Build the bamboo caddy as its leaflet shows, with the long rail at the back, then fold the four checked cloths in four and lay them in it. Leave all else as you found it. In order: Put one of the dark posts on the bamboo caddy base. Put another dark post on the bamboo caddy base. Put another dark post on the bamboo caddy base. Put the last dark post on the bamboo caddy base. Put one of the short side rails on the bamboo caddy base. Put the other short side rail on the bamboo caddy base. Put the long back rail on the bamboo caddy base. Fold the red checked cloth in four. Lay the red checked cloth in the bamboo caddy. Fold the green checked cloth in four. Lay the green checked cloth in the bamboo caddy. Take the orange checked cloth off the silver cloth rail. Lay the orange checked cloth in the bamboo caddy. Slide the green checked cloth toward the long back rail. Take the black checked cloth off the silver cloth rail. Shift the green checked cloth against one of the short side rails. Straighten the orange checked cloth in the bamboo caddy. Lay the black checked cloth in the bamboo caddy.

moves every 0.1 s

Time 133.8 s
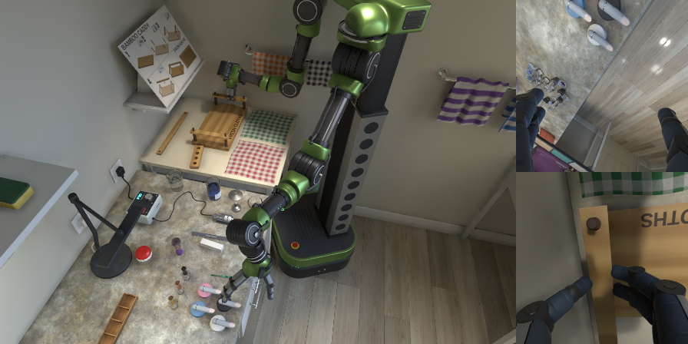C547 R469782660502600509474509404021t500480645i512518646m488518646e545731609 L495756360475588459593533514126t500575645i512426647m488426647e544709449

R501500501502500499500t500502499i500498499m500498499
R500500500503500499500t500499500i500501500m500501500
hold
R500499500502500500500t500499500i500501500m500501500
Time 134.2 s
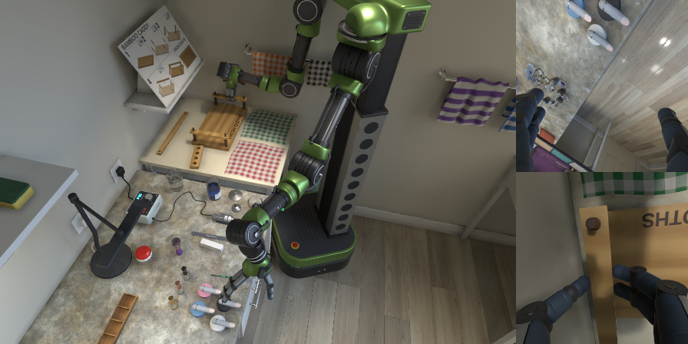C547 R469782659503599511474512404025t500478646i512520646m488520646e545731609 L495756360475588459593533514126t500575645i512426647m488426647e544709449

R501498501t500498500i500502500m500502500
R501497501i500502500m500503500
R501498501m500502500
Rt500498499i500501500
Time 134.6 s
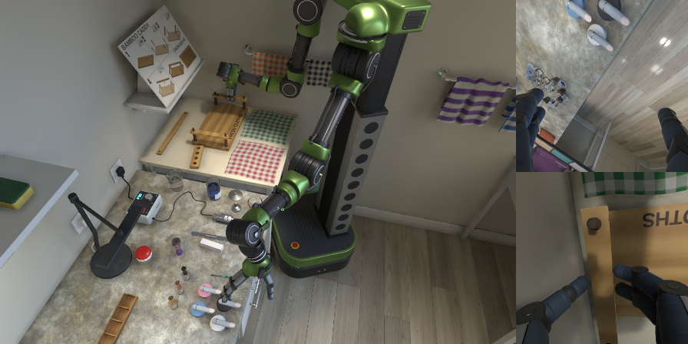C547 R469782660503599512474513404029t500476645i512522646m488522646e545731609 L495756360475588459593533514126t500575645i512426647m488426647e544709449

Rt500499500i500501501
Ri500501501m500501501
Ri500501500
R501498500501500500500i500501500
R500491500504500499500
R499483497507500498500t500501500i500499500m500499500
R493476485508500498500i500499500
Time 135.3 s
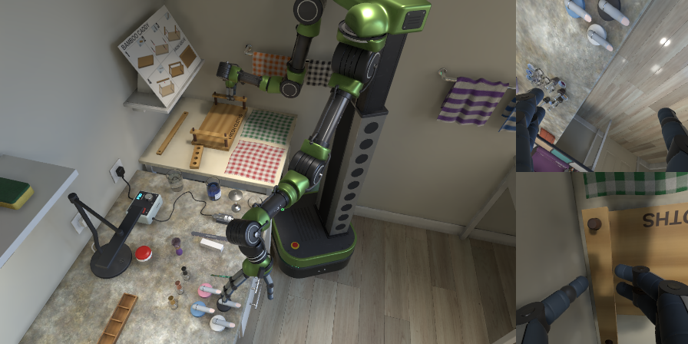C547 R469780659504599515474516405031t500476646i512523646m488523647e545731609 L495756360475588459593533514126t500575645i512426647m488426647e544709449

R486472471507499498500
R480476461505494499500t500501500m500499500
R477482459503489500500
R478489464502483501500
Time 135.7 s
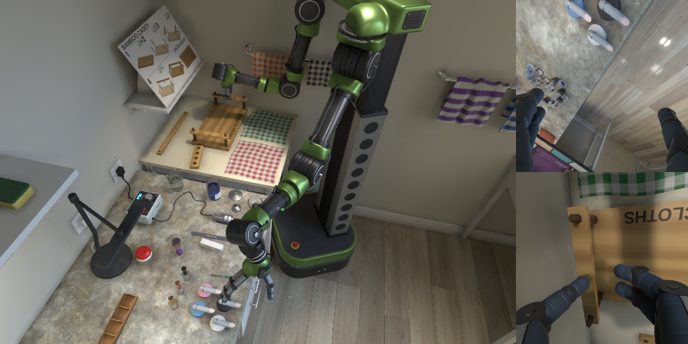C547 R464772650504597522479523405028t500477646i512522646m488522647e543730607 L495756360475588459593533514126t500575645i512426647m488426647e544709449

R479495470501480502500t500501500
R481499475501477502500i500499500m500499500
R482502478500476503500
R482502479500476503500
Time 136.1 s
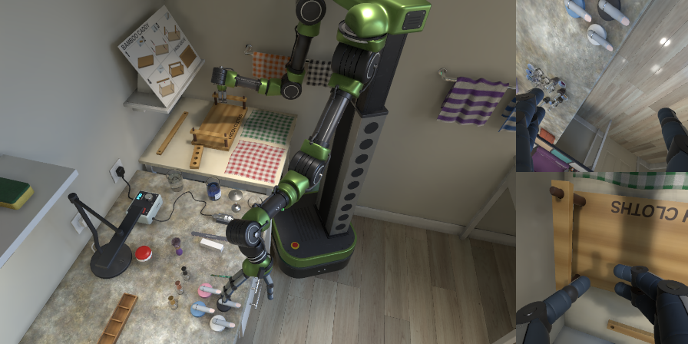C547 R458771642499597524497524403027t500478646i512522646m488522647e545731606 L495756360475588459593533514126t500575645i512426647m488426647e544710449

R482502479500476503500t500501500
R481502479500476503500i500499500
R482502479500476503500
R482502479500476503500
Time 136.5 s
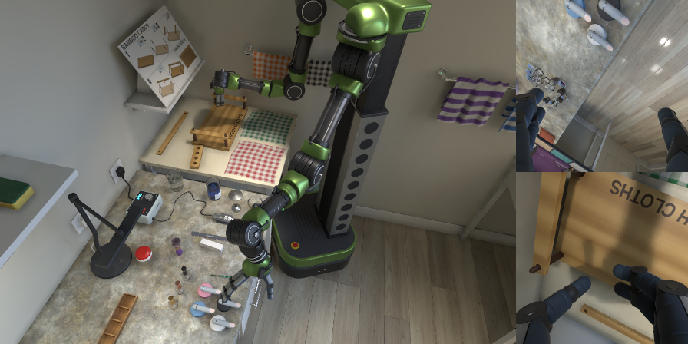C547 R451772634489597522524524406026t500479646i512521646m488521647e548731605 L495756360475588459593533514126t500575645i512426647m488426647e544709449

R482502479501476502500t500501500
R481502479501476502500t500500499m500499500
R481502480501476503500t500501500
R479504480501476503500t500500501i500499500m500499500
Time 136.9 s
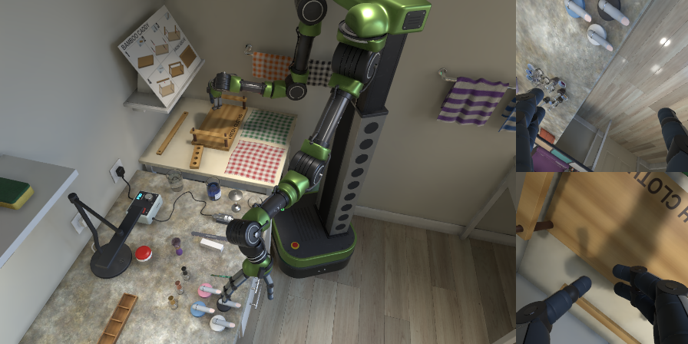C547 R445773627482596520547526416025t500479645i512521646m488521647e550731605 L495756360475588459593533514126t500575645i512426647m488426647e544709449

R477506481501476503500t500499500i500500501
R474509481502476502500t500501500i500499500m500499500
R471511482502477502500
R467514483503477502500t500501500m500499500
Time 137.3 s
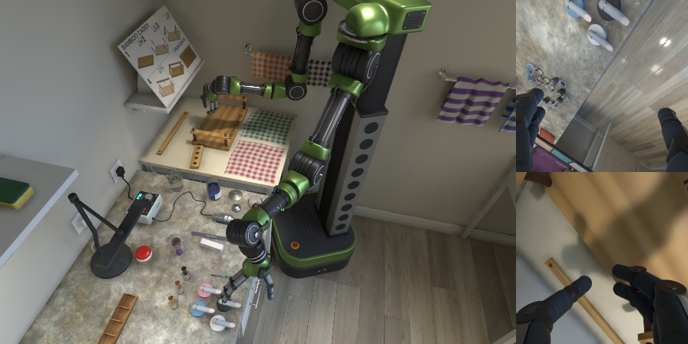C547 R437775621475596516566529431023t500480645i512520647m488520646e549731605 L495756360475588459593533514126t500575645i512426647m488426647e544709449

R464515483504477503500
R463516484504476503500i500499500m500499500
R462517484505476503500t500501500i500499500
R460518485505477502500t500504498i500497499m500497499
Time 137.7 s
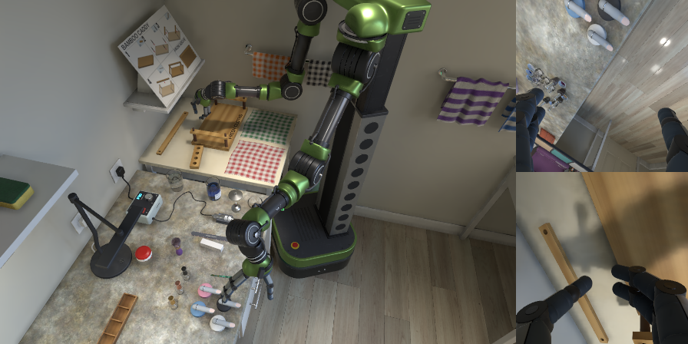C547 R425780615469594513580533451022t500480645i512519646m488519646e543730605 L495756360475588459593533514126t500575645i512426647m488426647e544709449

R457519485504478502500t500501500i500499500m500499500
R451520487503481502500
R447520490503485502500
R443520494502490502500
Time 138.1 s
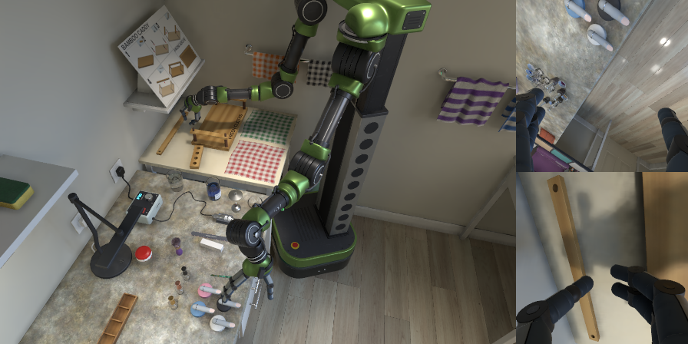C547 R411786611465593511588536471020t500481645i512518646m488518646e531728604 L495756360475588459593533514126t500575645i512426647m488426647e544710449

R442519497
R445518499
R451517500
R463516501
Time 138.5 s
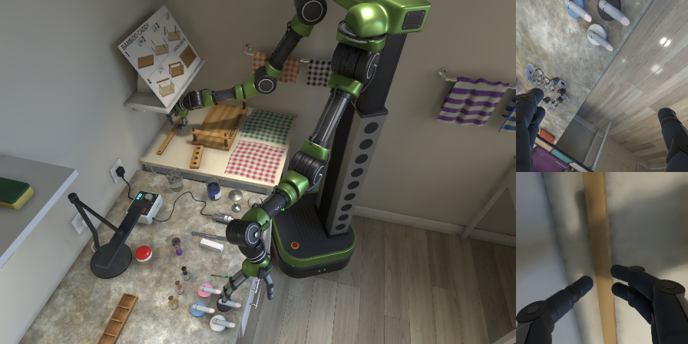C547 R395792610464593510589537475020t500481645i512518646m488518646e511719603 L495756360475588459593533514126t500575645i512426647m488426647e544710449

R475516502
R487511502
hold
hold
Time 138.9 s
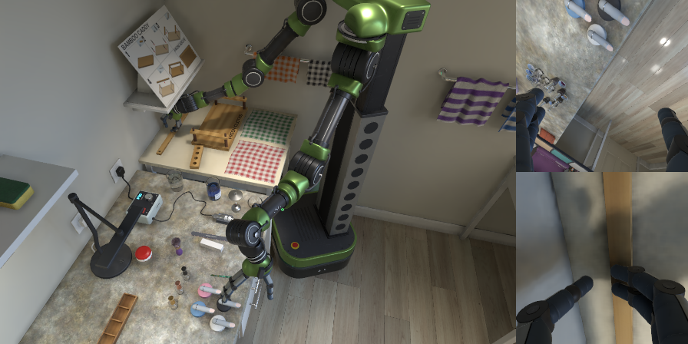C547 R386797610464593510589538475020t500481645i512518646m488518646e499712603 L495756360475588459593533514126t500575645i512426647m488426647e544710449

hold
R502499501
hold
hold
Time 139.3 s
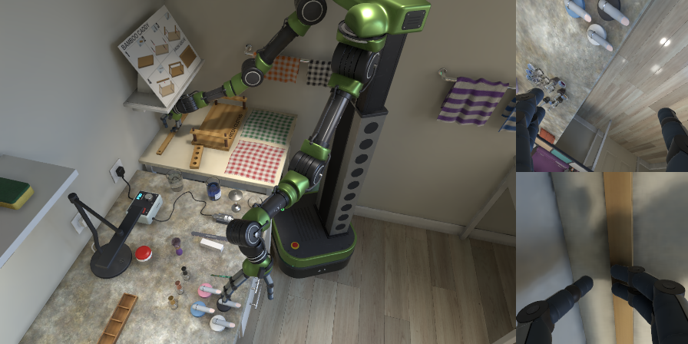C547 R386797610464593510589538475020t500481645i512518646m488518646e498711603 L495756360475588459593533514126t500575645i512426647m488426647e544710449

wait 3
R502498501
R503498501
hold
hold
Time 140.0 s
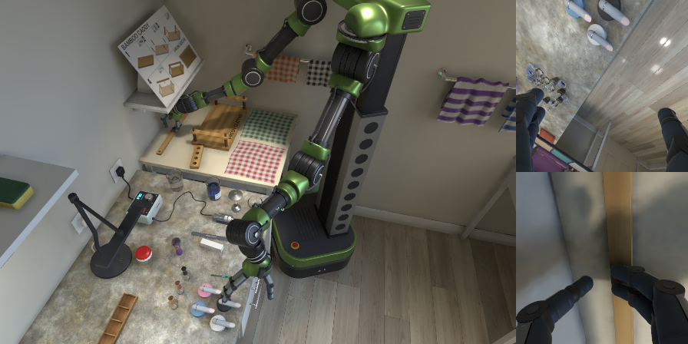C547 R386797610464593510589538475020t500481645i512518646m488518646e499711603 L495756360475588459593533514126t500575645i512426647m488426647e544710449

hold
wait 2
R501499501
R501500501
R501501501
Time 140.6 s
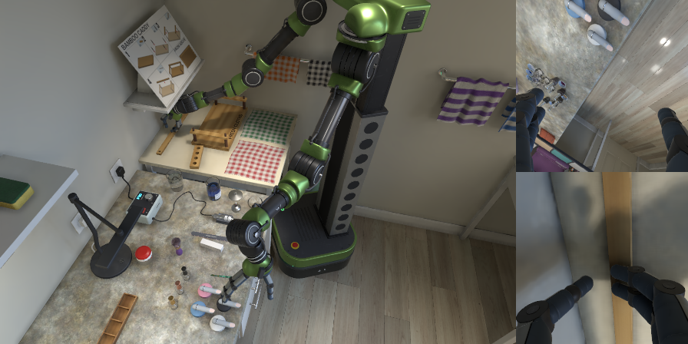C547 R386797610464593510589538475020t500481645i512518646m488518646e499711603 L495756360475588459593533514126t500575645i512426647m488426647e544710449

R502502501
R502502501
R502502501
R501498501m500502501
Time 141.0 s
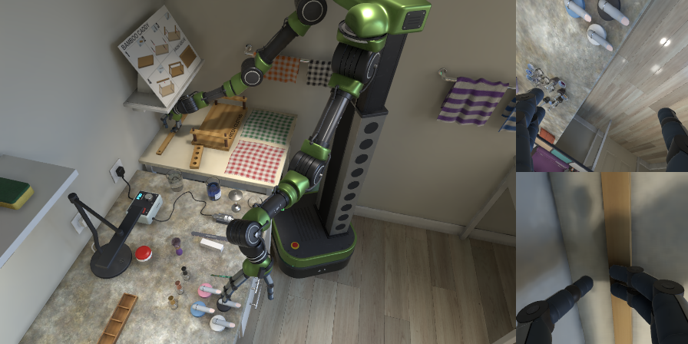C547 R386798610464593510589538475019t500481645i512517646m488517646e498710603 L495756360475588459593533514126t500575645i512426647m488426647e544710449

Ri500502501
Rm500503501
R502498501i500503501m500503501
hold
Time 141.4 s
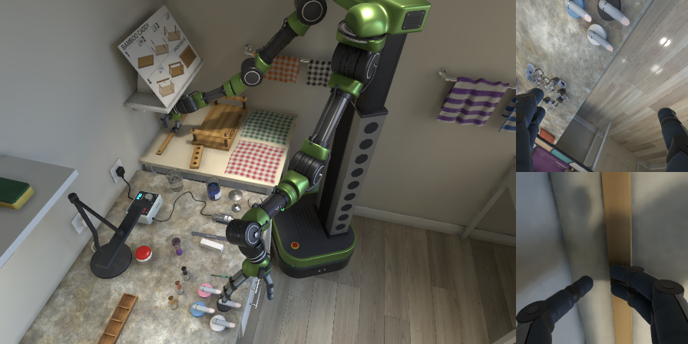C547 R386798610464593510589537475019t500481645i512517646m488517646e498711603 L495756360475588459593533514126t500575645i512426647m488426647e544710449

hold
Ri500502501
R502500501i500502501
R503500501
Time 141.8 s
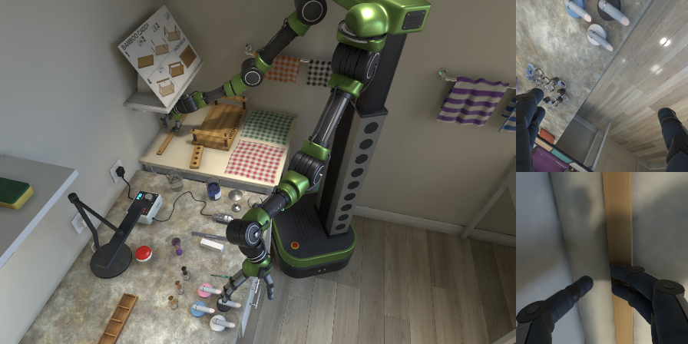C547 R386797610464593510589538475020t500481645i512518646m488518646e498711603 L495756360475588459593533514126t500575645i512426647m488426647e544710449

R506500500m500502501
R509500499
R513500498m500503501
R516500498i500503501
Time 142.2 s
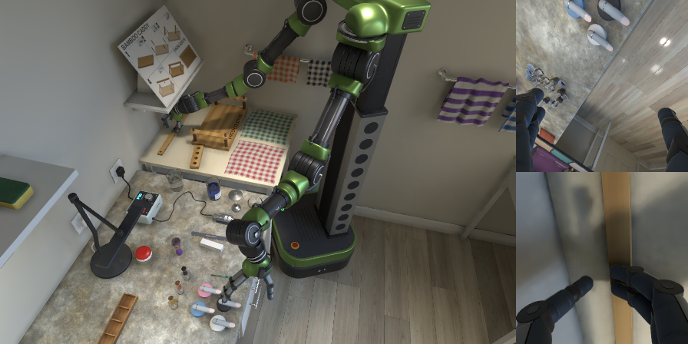C547 R388797610464593510589538475020t500481645i512517646m488518646e501713603 L495756360475588459593533514126t500575645i512426647m488426647e544710449

R519500497
R520500497
R521500496
R521500496
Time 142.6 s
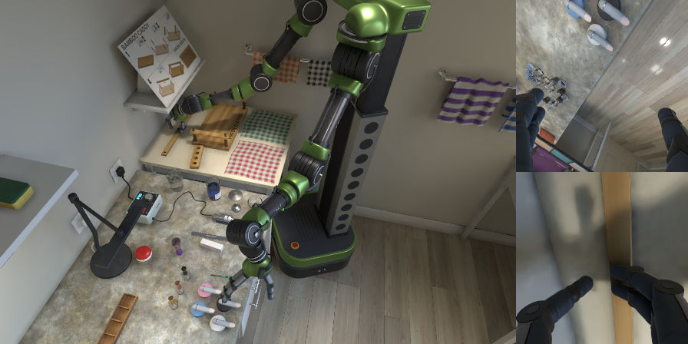C547 R393797609464593510589538475020t500481645i512518647m488518647e508718603 L495756360475588459593533514126t500575645i512426647m488426647e544710449

R521501496
R520501496i500503501m500503501
R520501496
R518501496
